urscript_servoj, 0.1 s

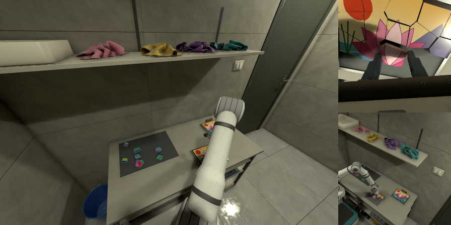R joints 51 49 104 -1 27 111, 390 -414 44, 0 -1 -100, 31 -95 1, 48. Torso joints 484. Base. Camera 5 115 824, 76 -32 -56, -39 -92 0
servoj([0.8952, 0.8535, 1.8131, -0.0126, 0.4711, 1.9391])
rq_move(145)
set_torso([0.484])
set_base([0.000, 0.000, 0.0000])

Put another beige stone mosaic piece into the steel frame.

servoj([0.8926, 0.8646, 1.8093, -0.0134, 0.4639, 1.9424])
rq_move(155)
set_base([0.000, 0.000, 0.0001])
